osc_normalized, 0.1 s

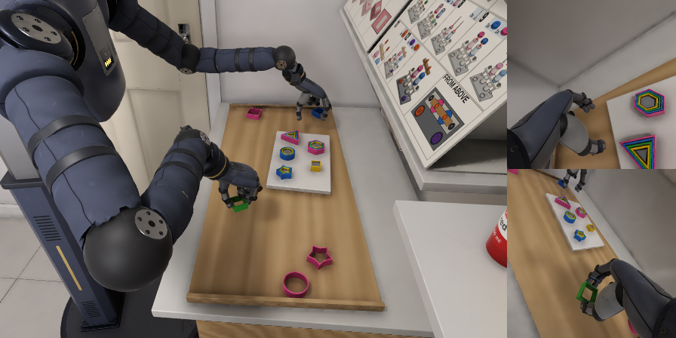R 380 -140 82, -1 0 -100, 94 33 -1, 30, tips 15 22 124, 24 68 125, 6 67 125, -9 40 59, -21 39 54. L 658 236 82, -1 -1 -100, -100 1 1, 63, tips 15 -8 125, 24 -85 125, 6 -86 126, -10 -40 66, -21 -39 60. Base. Camera 336 -756 660, 10 78 -62, 99 -13 0

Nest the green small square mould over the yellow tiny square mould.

[0.116, 0.081, 0.001, 0.001, -0.009, -0.068, 0.68, 0.000, 0.000, 0.000, 0.000, 0.000, 0.000, 0.000, 0.000, 0.000, 0.000, 0.000, 0.000, 0.000, 0.000, 0.000, 0.069, 0.129, -0.001, 0.000, 0.002, 0.114, -0.32, 0.000, 0.000, 0.000, 0.000, 0.000, 0.000, 0.000, 0.000, 0.000, 0.000, 0.000, 0.000, 0.000, 0.000, 0.000, 0.000, 0.000, 0.000]
